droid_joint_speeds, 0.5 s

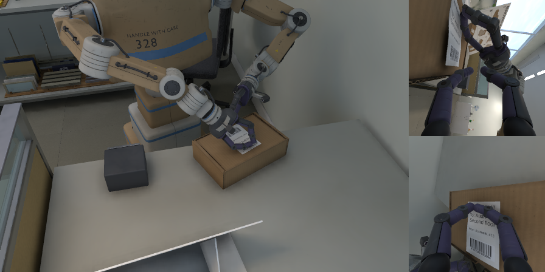R joints 100 1 -116 68 -22 5 -100, 552 82 89, 36 62 -70, 9 -76 -64, 0, tips 0 -12 145, 0 1 142. L joints 65 51 -106 118 27 -9 -114, 445 75 128, 59 -80 -8, 17 2 98, 12, tips 0 15 146, 0 -14 147. Torso joints 383. Base. Camera 1188 -383 832, -66 33 -67, 46 89 -2

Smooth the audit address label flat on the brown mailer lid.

[0.00, 0.00, 0.00, 0.00, 0.00, 0.00, 0.00, 0.98, 0.000, 0.000, 0.000, 0.000, 0.000, 0.000, 0.00, 0.00, 0.00, 0.00, 0.00, 0.00, 0.00, 0.90, 0.000, 0.000, 0.000, 0.000, 0.000, 0.000, 0.000, 0.000, 0.000, 0.000]
